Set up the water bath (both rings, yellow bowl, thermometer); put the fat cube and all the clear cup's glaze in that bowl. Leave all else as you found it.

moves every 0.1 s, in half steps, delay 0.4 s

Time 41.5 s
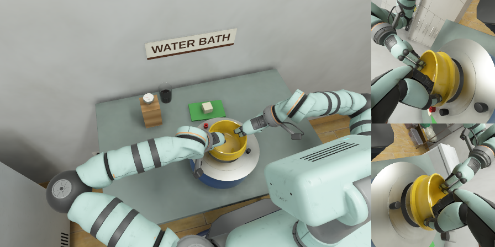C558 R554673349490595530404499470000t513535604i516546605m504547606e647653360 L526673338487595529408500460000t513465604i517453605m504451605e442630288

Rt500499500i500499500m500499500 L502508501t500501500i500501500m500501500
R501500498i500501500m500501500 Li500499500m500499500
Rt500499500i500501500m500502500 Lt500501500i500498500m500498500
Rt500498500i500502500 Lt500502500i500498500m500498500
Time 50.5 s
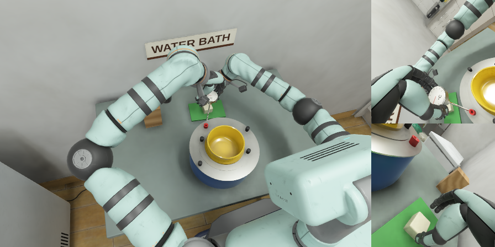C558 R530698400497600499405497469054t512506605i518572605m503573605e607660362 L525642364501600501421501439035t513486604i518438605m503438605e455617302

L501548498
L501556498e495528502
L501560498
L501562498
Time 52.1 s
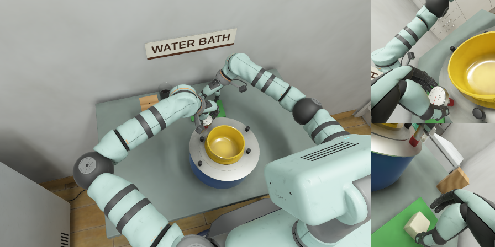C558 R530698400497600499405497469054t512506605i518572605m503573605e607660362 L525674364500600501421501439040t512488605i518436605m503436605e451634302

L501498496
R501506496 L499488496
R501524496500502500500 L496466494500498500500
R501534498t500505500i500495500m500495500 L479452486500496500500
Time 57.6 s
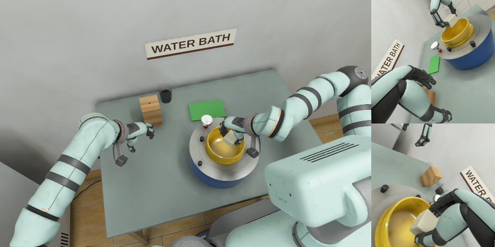C558 R540667344499600502426498567035t513505604i518552605m503552605e622627366 L472664337500600500431500428056t512495605i518427605m503427605e434623252

R503564499
R503562497
R503548497
R503534497m500498499
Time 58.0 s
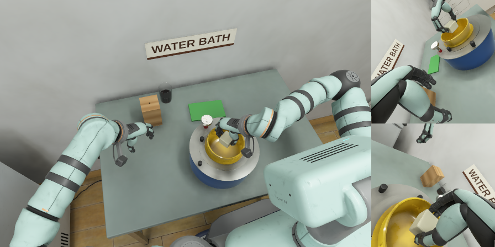C558 R537674346499600502426498567035t513505604i518552605m503552605e620636367 L472664336500600500431500428056t512495605i518427605m503427605e434623251

R509520493t500505500i500502500m500503500
R513508488t500503500i500512501m500513500
R510500491t500501500i500519500m500518500
Rt500499500i500517500m500516500
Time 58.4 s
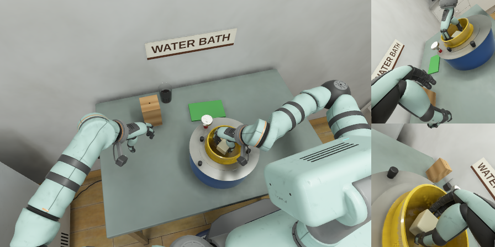C558 R537687345499600502426498567035t513505604i518552605m503552605e620645366 L472664336500600500431500428056t512495605i518427605m503427605e434623251

Ri500511499
Ri500504499
Ri500501500
hold
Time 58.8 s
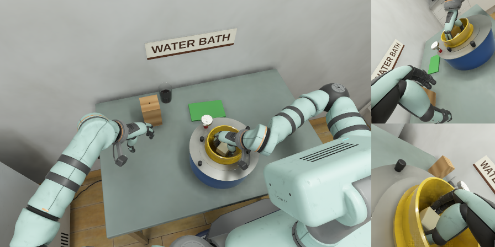C558 R539689344498600502426498567047t513507604i518566606m503567606e621646366 L472664336500600500431500428056t512495605i518427605m503427605e434623251

R504496499
hold
hold
R503498499
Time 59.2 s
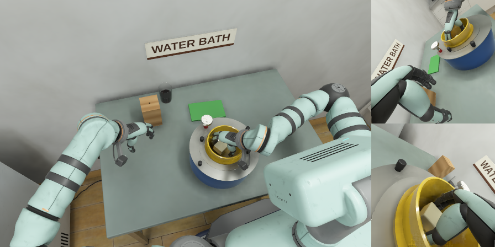C558 R539689344499600502426498567054t513506604i518573605m503572606e621646366 L472664336500600500431500428056t512495605i518427605m503427605e434623251

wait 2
R503474499m500500499
R503448499i500499500
R503424499499502502500
R502410501497506508500t500497500i500502500m500503500
R498410512493510514500t500492500i500508500m500509501
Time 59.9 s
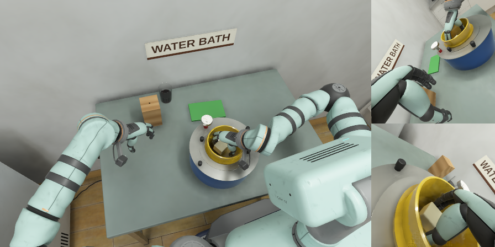C558 R539689344499600502426498567054t513506604i518573605m503572606e621644366 L472664336500600500431500428056t512495605i518427605m503427605e434624251

R490424528491514520500t500487500i500514500m500514501e522484497
R474458555489516524500m500511500e517522500
R460490577492516523500e504548501
R452504587492514523500e497556501
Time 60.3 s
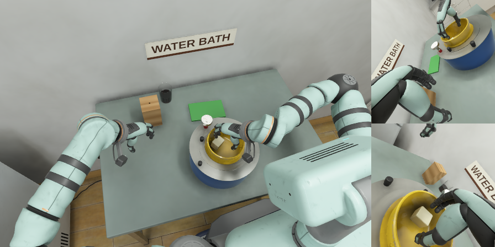C558 R539672345494600500428496569057t513505604i518574606m503574605e624632366 L472664336500600500431500428056t512495605i518427605m503427605e434623251

R451508589492514523500t500499500
R454508588492514523500
R455506586494516523500
R452506587495516521500
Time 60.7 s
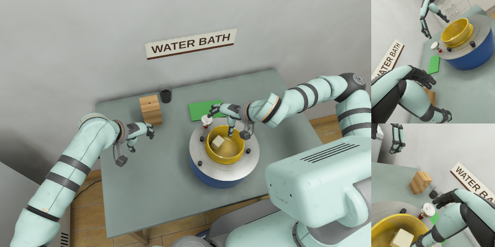C558 R531664358478597494438491578081t513493604i518587605m503587605e625638366 L472664337500600500431500428056t512495605i518427605m503427605e434623252

R452508587495514521500
R452510587494514523500
R455510586492516523500
R455508586492516523500
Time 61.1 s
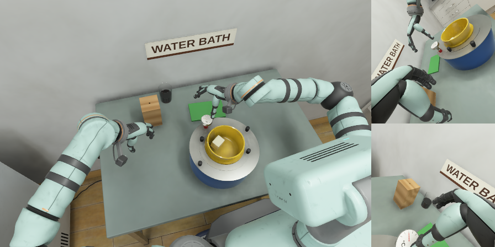C558 R520666377462592491448487585081t513492604i518587605m503587605e620647366 L472664336500600500431500428056t512495605i518427605m503427605e434623251

R453512585494516523500
R455526579494516523500
R460546571494516523500
R474568550495516520500
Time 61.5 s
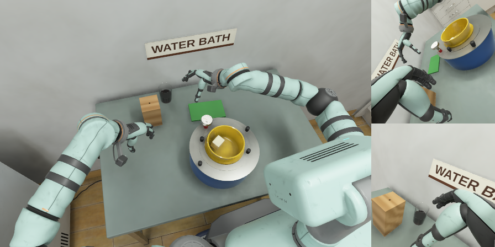C558 R508667397447584489460486591081t513492604i518587605m503587605e611652365 L472664337500600500431500428056t512495605i518427605m503427605e434623251

R486582527497512516500
R497572509498508512500
R502552501497506508500
R503526497
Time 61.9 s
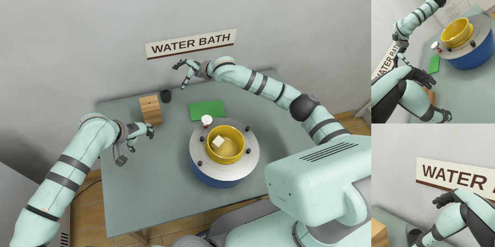C558 R498674414432573491473486595081t513492604i518587605m503587605e599659361 L472664336500600500431500428056t512495605i518427605m503427605e434623251

hold
hold
hold
R489514496t500504500i500494500m500495500
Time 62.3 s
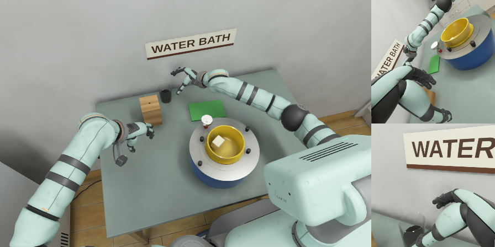C558 R496688416427568493479487597081t513492604i518587605m503587605e598666358 L472664336500600500431500428056t512495605i518427605m503427605e434623251

R472532496
R462540495i500495500m500495500
R460542494i500495500m500495500
R465538496i500494500m500495500
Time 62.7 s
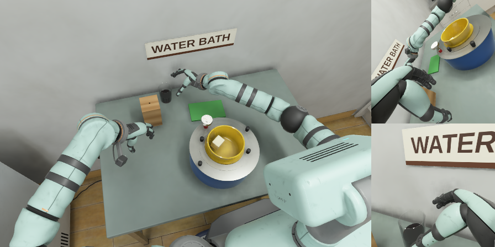C558 R495690416427568493479487597080t513492604i518585605m503586605e596666358 L472664336500600500431500428056t512495605i518427605m503427605e434623251

R474528495t500502500i500495500m500495500
R489514496t500502499i500495500m500495500
R501500496502500501500t500504500i500494500m500495500
R506494496t500504500m500495500
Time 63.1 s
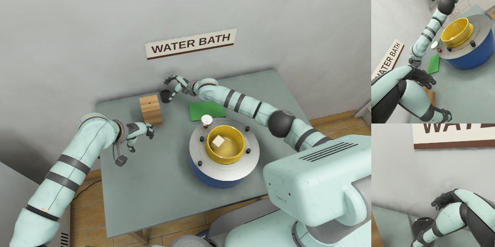C558 R486700416427568493479487597068t513497605i518577605m503579605e582665352 L472664336500600500431500428056t512495605i518427605m503427605e434623251

Rt500505500i500495500m500495500
Rt500504500i500495500m500495500
Rt500504500i500495500m500495500
Rt500504500i500495500m500495500
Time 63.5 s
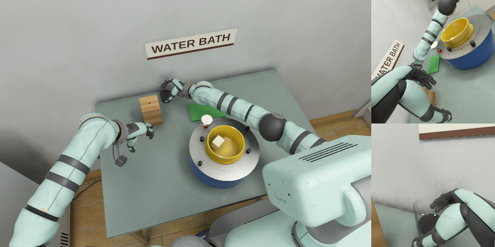C558 R484702416427568493479486597059t513501605i518570605m503573605e577663349 L472664336500600500431500428056t512495605i518427605m503427605e434623251

Rt500499500i500501500m500495500
Ri500501500m500495500
Rt500504500i500498500m500500499
Rt500510500i500494499m500500499
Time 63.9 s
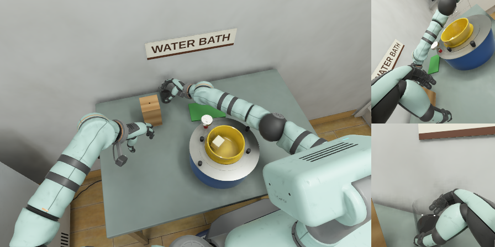C558 R484702416427568493479486597050t513504605i518566605m503567605e577663349 L472664336500600500431500428056t512495605i518427605m503427605e434623251

Rt500515499i500492499m500499499
Rt500512500m500497500
Rt501512499i499492499m500495499
R504482495
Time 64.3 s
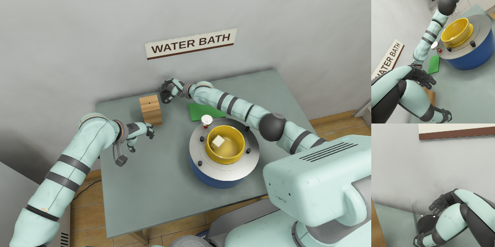C558 R484702416427568493479486597049t513504605i518566605m503566605e577663349 L472664336500600500431500428056t512495605i518427605m503427605e434623251

R504458495
R506432494e531482526
R509414493
R515412488503494497500
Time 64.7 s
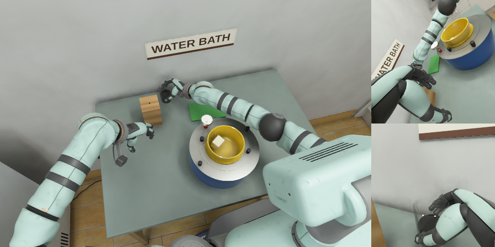C558 R484701416427568493479486597047t513506604i518565605m503566605e578663350 L472664336500600500431500428056t512495605i518427605m503427605e434623251

R526420480505484493500
R535438474506476494500
R537460473507472492500
R540476472508470490500
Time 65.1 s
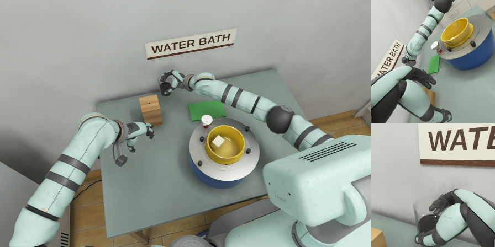C558 R485685416427568493477486596047t513506604i518565605m503566605e585658356 L472664336500600500431500428056t512495605i518427605m503427605e434623251

R540482470509470493500
R540484470509470493500
R540482472508470490500
R540484472508472490500
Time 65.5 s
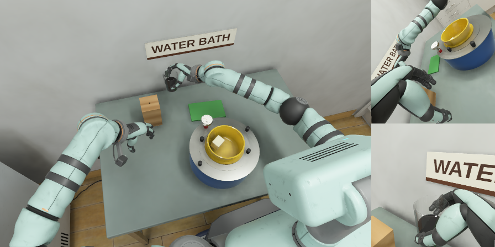C558 R493676410435574484458483589047t513506604i518565605m503565605e597656361 L472664337500600500431500428056t512495605i518427605m503427605e434623251

R540484472510472491500
R540484472510470491500
R540484472507470492500
R539484474507470492500
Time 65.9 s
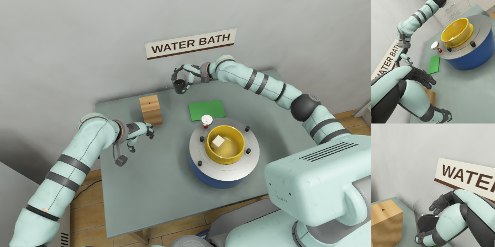C558 R501674404444580476439480577047t513506604i518565605m503565605e606655364 L472664336500600500431500428056t512495605i518427605m503427605e434623251

R537484473508470490500
R538484471508472490500
R538482471508472490500
R538484471508470490500
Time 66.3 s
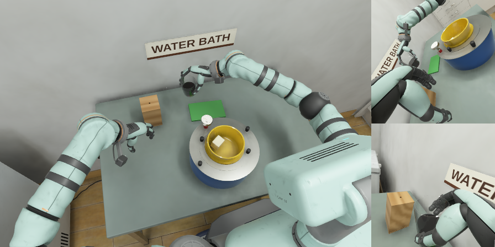C558 R510671398456585471423480560047t513506604i518565605m503565605e612654365 L472664336500600500431500428056t512495605i518427605m503427605e434623251

R540484472507470492500
R537484473507472492500
R537484473510472491500
R538482471510470491500t500511500m500496500
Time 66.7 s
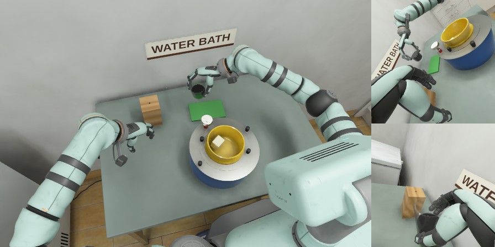C558 R518668391469590469410484541047t513506604i518565605m503565605e617652365 L472664336500600500431500428056t512495605i518427605m503427605e434623251

R538482471508470490500
R538484471507472492500
R538484471507472492500
R538484471508470490500
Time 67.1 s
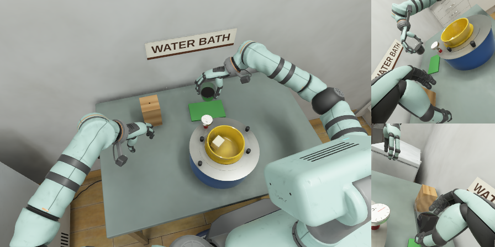C558 R527666386482594470403488520047t513506604i518565605m503565605e621650366 L472664337500600500431500428056t512495605i518427605m503427605e434623251

R538484471508470490500
R533484473507474492500
R527486478505480493500
R518492485502486494500
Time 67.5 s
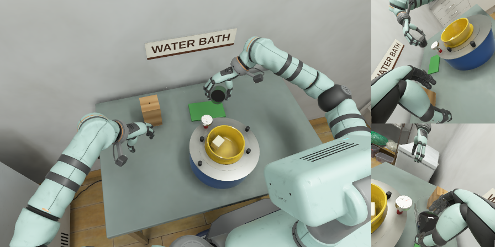C558 R535663379495597474400495498047t512506604i518564605m503565605e624646366 L472664337500600500431500428056t512495605i518427605m503427605e434623251

R506496494501494498500
hold
R503496499
hold
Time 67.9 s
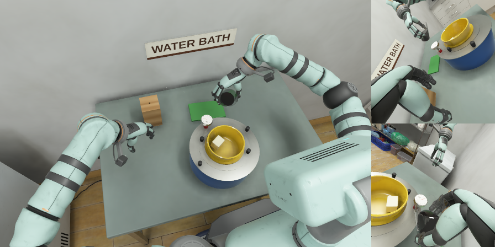C558 R541661375504598479402501483047t512506604i518564605m503565605e626643366 L472664336500600500431500428056t512495605i518427605m503427605e434623251

R502498494504500499500
R501500485511500500500
R500504477517500500500
R500508470523500500500
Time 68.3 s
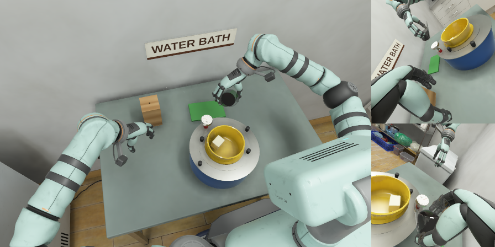C558 R541661375504598478402501482047t512506604i518564605m503565605e626643366 L472664337500600500431500428056t512495605i518427605m503427605e434623251

R499508466528500499500
R500510464530500498500
R499508466530500498500
R500506470530500498500
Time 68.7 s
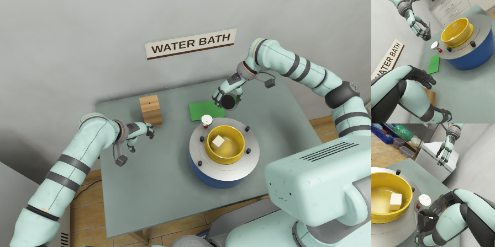C558 R541663371505599491402503482047t512506604i518565605m503565605e628643366 L472664337500600500431500428056t512495605i518427605m503427605e434623251

R501504475530500498500
R501498479530498500500t501513499i500492499m501495499
R501494485530498498500
R502494488529500497500
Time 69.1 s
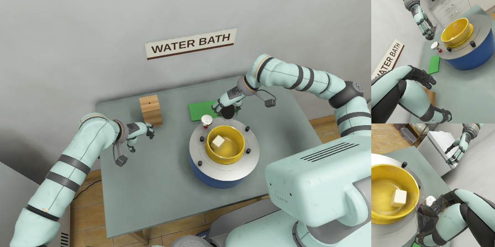C558 R541666365507599515402509484047t512506604i518565605m503565605e629642366 L472664336500600500431500428056t512495605i518427605m503427605e434623251

R502494488529500497500
R503494486530500498500
R501494485530500498500
R501492485530500498500
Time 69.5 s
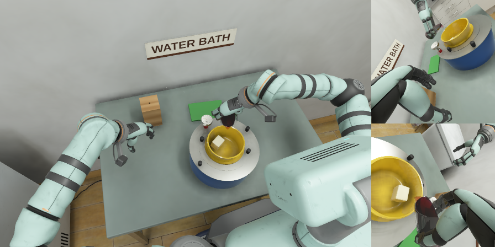C558 R540665362508593537402514486047t513506604i518564605m504565605e628639366 L472664336500600500431500428056t512495605i518427605m503427605e434623251

R501492485530500498500
R501494485530500498500
R502494484530500498500
R502496484530500498500
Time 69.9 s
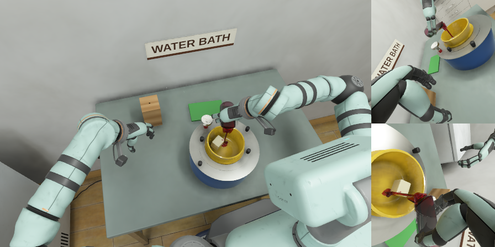C558 R540664361509581558402518490047t513506604i518564605m504565605e625636366 L472664336500600500431500428056t512495605i518427605m503427605e434623251

R502496484530500498500
R502494484530500498500
R502496484529500497500
R502496484530500498500
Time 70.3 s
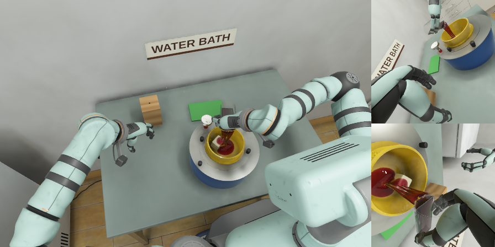C558 R540663358510565575402521495046t513506604i518564605m504565605e619633366 L472664336500600500431500428056t512495605i518427605m503427605e434623251

R502494484530500498500
R502494484529500497500
R503496486524500498500
R503496491519500500500
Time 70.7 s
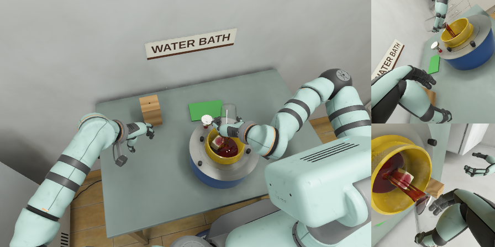C558 R540662355511546588403523500046t513506604i518564605m504565605e611629366 L472664336500600500431500428056t512495605i518427605m503427605e434623251

R503496492511500500500
R502496494504500499500
hold
hold
